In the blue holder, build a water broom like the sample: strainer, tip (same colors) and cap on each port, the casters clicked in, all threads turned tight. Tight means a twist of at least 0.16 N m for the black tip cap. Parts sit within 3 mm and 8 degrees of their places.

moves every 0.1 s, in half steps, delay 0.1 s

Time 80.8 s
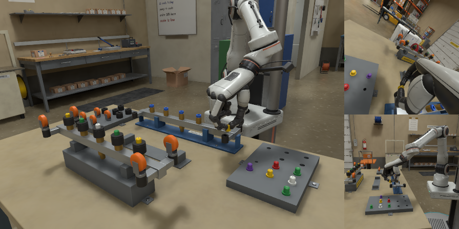C519 R537577429492600496410491456000t524550654i526579656m510564589r486560580l469559573e577479550

R431484576
R431484576
R433486578
R433488578
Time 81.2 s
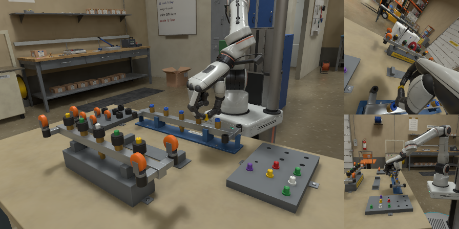C519 R523574443493600497410492457000t524550654i526579656m510564589r485560580l469559573e577478560

R430490578500500500500
R430492578
R430492578
R430492578502502501500
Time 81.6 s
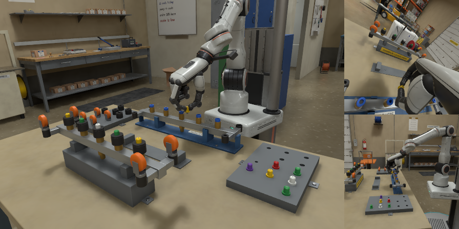C519 R508572460494600497410493456000t524550654i526579656m510564589r485560580l469559573e581478571

R430492578
R431494576
R431496576
R429498575502500501500
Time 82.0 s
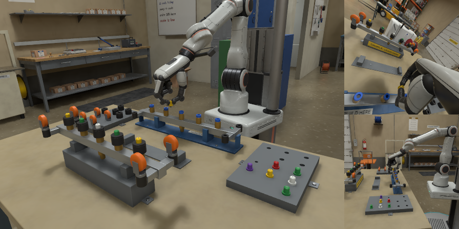C519 R491571479494600497410494457000t524550654i526579656m510564589r485560580l469559573e587478576

R431500576
R437502571
R449504557502502501500
R467504538
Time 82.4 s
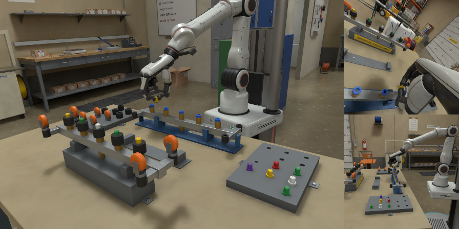C519 R477571494495600497410494456000t524550654i526579656m510564589r485560580l469559573e587478573

R486502517
hold
hold
hold
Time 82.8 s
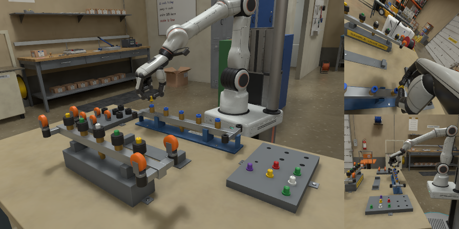C519 R474572497495600498410495457000t524550654i526579656m510564589r485560580l469559573e587478573

R500498500502500501500
R500502500
R500510500500500500500
R499514502498500499500
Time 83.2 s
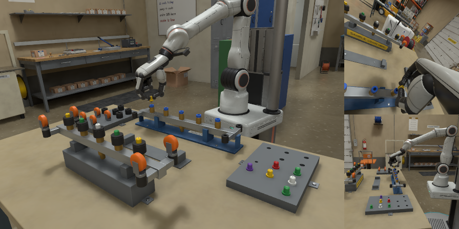C519 R474572497494600499410494457000t524550654i526579656m510564589r485560580l469559573e587478573

R499514502
R502512501
R502510501
R500508500
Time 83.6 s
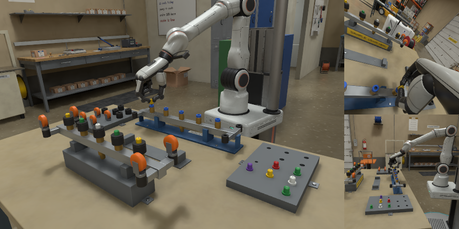C519 R474575497495600498410495457000t524550654i526579656m510564589r485560580l469559573e586478572

R499508502
R501508503
hold
hold
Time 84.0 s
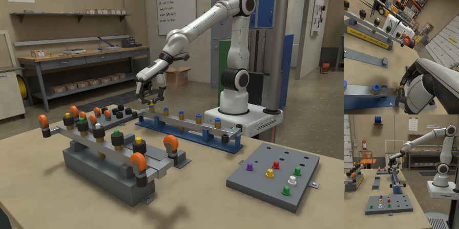C519 R474577497495600498410494457000t524550654i526578656m510564589r485560580l469559573e585478572

Rt502506498i501494497r500501499
Rt500502499i500498499
Rt500499500i500501500r500499500
Rt500499500i500501500r500499500
Rt500498500i500502500
Rt500497500i500502500
Rt500494501i499507500m500499502r500500502l500499502
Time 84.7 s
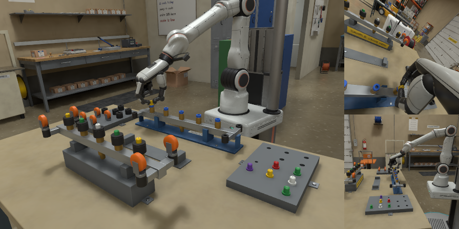C519 R474577497495600498410494457003t524548653i526581656m510564589r486560580l469559573e585478572

Rt500490502i498511500m500499508r500499502l501497504
Rt500490502i499508500m499497510r500498508l501498507
Rt500497501m499499510r500499506
R500494500t500503500m500500507r500499504l500499503
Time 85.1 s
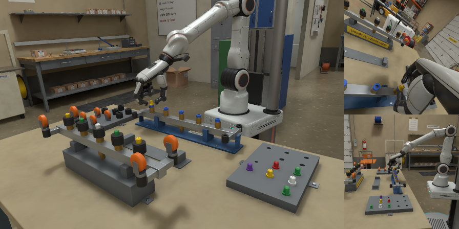C519 R474577497495600498410495457016t524539655i525591656m509561599r486558586l469556578e585478572

R500474500m500500503r500500503l500500502
R505456496i500499500m500500503r500500503l500500502
R529460471r500500503l501500502
R557476445r500500503l501500502
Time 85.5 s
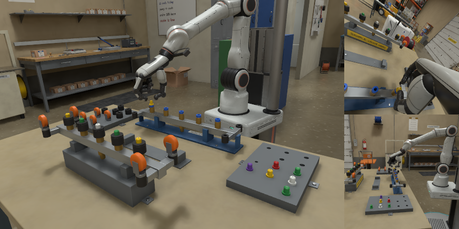C519 R476570495495600498410494457012t524542655i525591656m509561605r486558591l469556582e588478574

R571488427r500500503l501500502
R575496425l500500502
R575500425r500499501
R575500425
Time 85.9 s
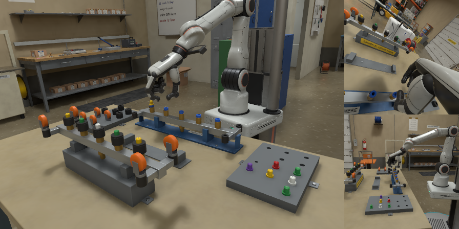C519 R492569479493600498410493457012t524543655i525591656m509561605r486557594l469556584e587478577

R575502425
R575504425
R575506425498498499500
R575506425
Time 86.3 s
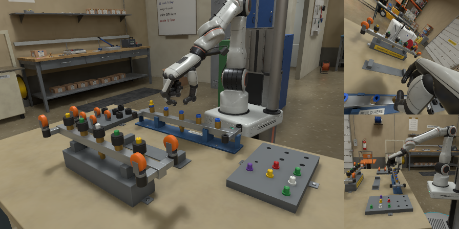C519 R506569464493600498410493457012t524543655i525591656m509561605r486557594l469556584e583478575

R574506427
R574506427
R573508429
R571510427
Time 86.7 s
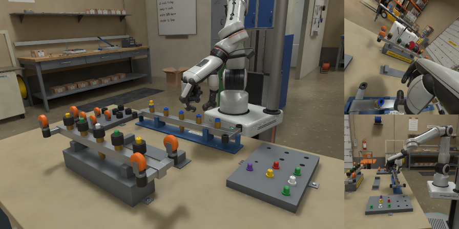C519 R523570448492600498410492457012t524543655i525591656m509561605r486557594l469556584e579477566

R571510427498500499500
R574510427
R574510427
R573510429
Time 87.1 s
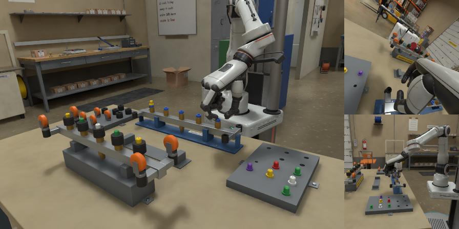C519 R541573429492600497410491458012t524543655i525591656m509561605r486557594l469556584e578479549

R573512429498498499500
R570512429
R573514429
R573516429
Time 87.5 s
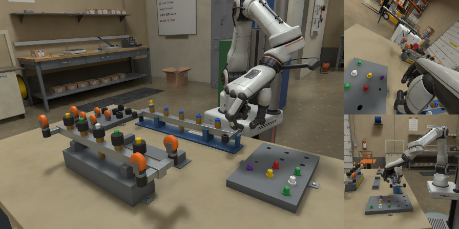C519 R557576413492600497410491457012t524543655i525591656m509561605r486557594l469556584e582484533

R570520429
R570524429
R569530431497498501500
R564534437
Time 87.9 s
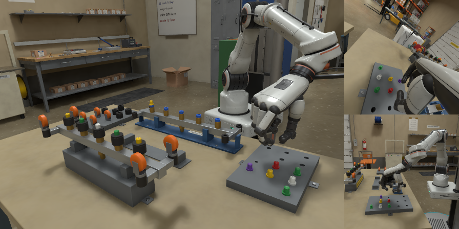C519 R573582397491600497410491457012t524543655i525591656m509561605r486557594l469556584e588494517

R550540452
R531538468
R513524487
hold
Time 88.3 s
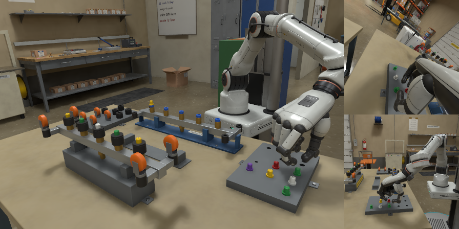C519 R581589389491600497410490457012t524543655i525591656m509561605r486557594l469556584e592501509

R498496503498500499500
hold
hold
R494508501
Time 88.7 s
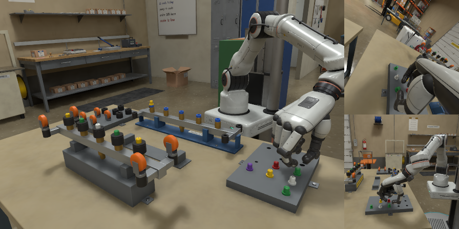C519 R581590389491600496410491457012t524543655i525591656m509561605r486557594l469556584e592501509

R491516499
R493522500
R499520502
R501516503
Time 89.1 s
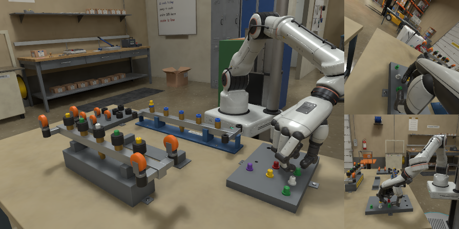C519 R580594389491600496410491457012t524543655i525591656m509561605r486557594l469556584e592502508

R499508502
R499502502
hold
hold
Rt500503500i500498501
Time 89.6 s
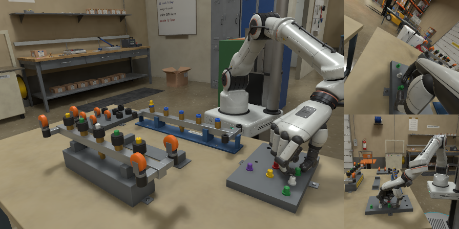C519 R580596389491600496410491457012t524543655i525591656m509561605r486557594l469556584e592502507

Rt500505500i500496501
Ri500495500
Rt500503500i500494500
Rt500502500i501494500
Rt500502500i501494500
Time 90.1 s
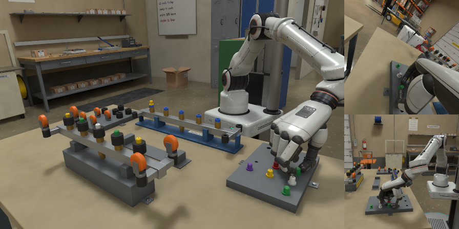C519 R580596389491600496410491457004t524548655i525585657m509561605r486557594l469556584e592502507

Rt500503499i501494499
Rt500499499i500494499
Rt500502498i500498498
Rt501506497i501496497m500500497r500501497l501500497
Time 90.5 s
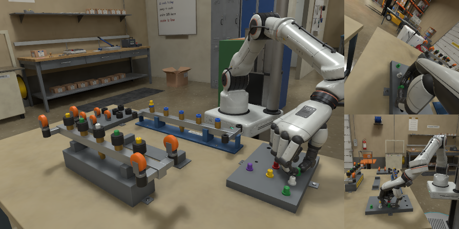C519 R580595389491600496410491457002t524547655i526579657m509561605r486557594l469556584e592502507

Rt502510496i502494496m500500495r500500496l501501496
Ri501493497r500500496
R499496502t501508497i501492497m500500495r500500496l501501496
R499480502t500505499i500495498m500500496r500500496
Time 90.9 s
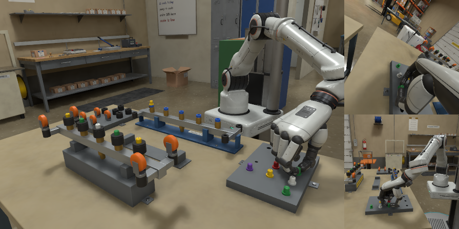C519 R580596389491600496410491457000t524550654i526579656m509561600r486557589l470557580e592502507

R497460505t500503499i500497499m500500496r500501496l500501497
R483442522m500500496r500501496l500501497
R465438541t501503499m500500496r500501496l500501497
R445448559m500501496r499501497l500501497
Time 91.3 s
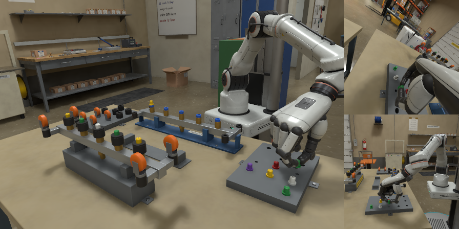C519 R578588390491600496410490457000t524550654i526579657m509562595r486558585l470558577e591499510

R434460571t501504498i501496498m500501497r499501497l500501497
R430468578t501505498i501495497m500501497r499502498
R429472580t501506498i501494497m500501498r500502498
R426478580503500499500t501507497i501493496r500502499
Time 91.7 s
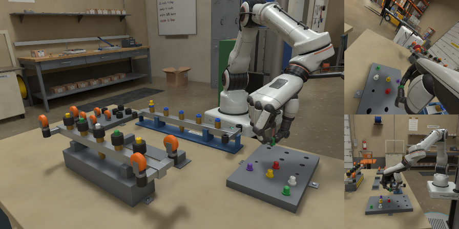C519 R565579404492600495410491457000t524550654i526579657m509563590r486559581l469559573e584488525

R426480580t501508497r500502499
R427484579i502492496
R427484579t501509497
R426486580
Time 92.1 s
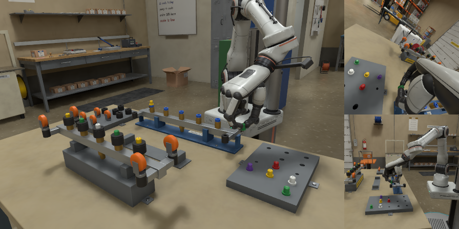C519 R549575422492600496410492456000t524550654i526579656m509563589r486561580l469559572e579481542

R425486582
R428490581
R426490580503502499500
R426492580
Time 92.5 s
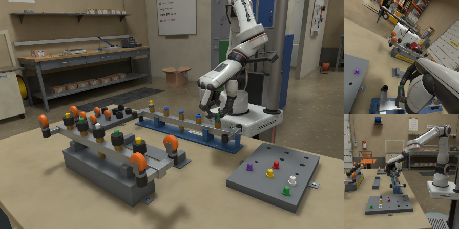C519 R532572439493600496410492456000t524551654i527579656m509564589r486561580l469559572e578478558

R426492580
R425492582
R425492582
R426494580
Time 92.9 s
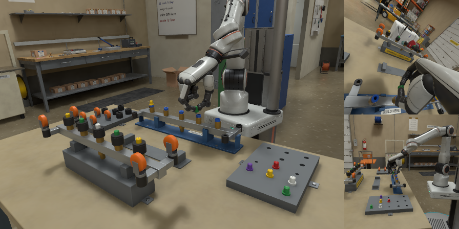C519 R516571456494600497410493457000t524551654i527579656m509564589r486561580l469559572e580478571

R425496582
R426498580
R427500579
R439504568
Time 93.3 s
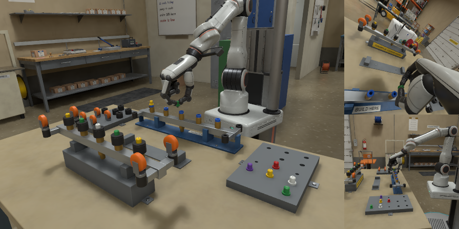C519 R500570474494600498410494457000t524551654i527579656m509564589r486561580l469559572e586478577

R453504551502502501500
R475502526
R490502510502500501500
hold
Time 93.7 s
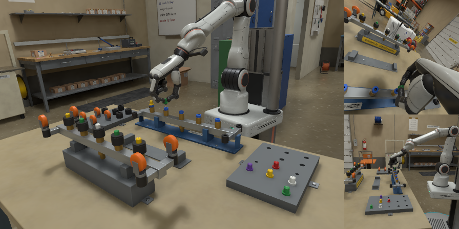C519 R489571485495600498410494457000t524551654i527579656m509564589r486561580l469559572e588478577

Rt501505498i500494498m500501499
Rt501503499i500496499
Rm500500501
hold
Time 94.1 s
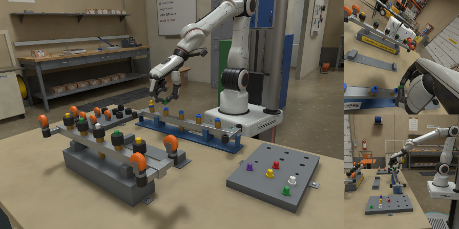C519 R489572485494600498410494457000t524550654i526579657m509564589r486561580l469559572e588478577

R503500499
hold
hold
hold
